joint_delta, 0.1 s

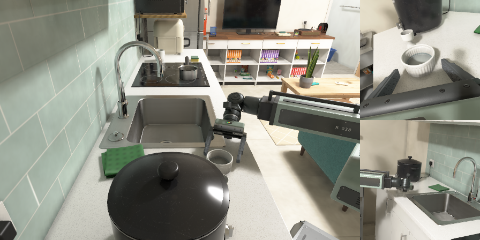R joints -17 27 64 -96 -93, 482 373 26, -36 83 -43, 92 39 0, 108. Torso joints 547. Camera 111 973 543, 61 -63 -48, -72 -70 0

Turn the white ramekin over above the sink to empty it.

R478497495521507500
